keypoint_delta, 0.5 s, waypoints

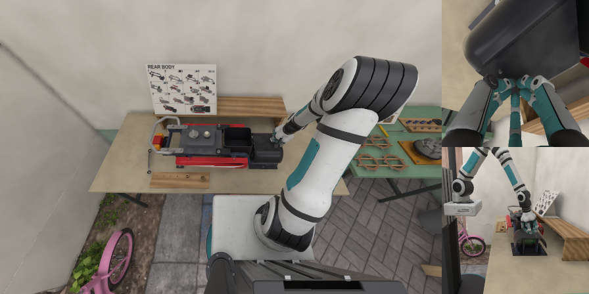R 347 735 532, 0 96 29, 2 -29 96, 18, tips 0 -17 146, 16 -6 147, 10 13 146, -10 13 146, -16 -5 147. Base. Head 0 57. Camera 906, 0 84 54, 100 0 0

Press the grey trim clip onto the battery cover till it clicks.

R502498518500499481499515449t500508501i492503500m495494500r505493500l509504500 B500500500
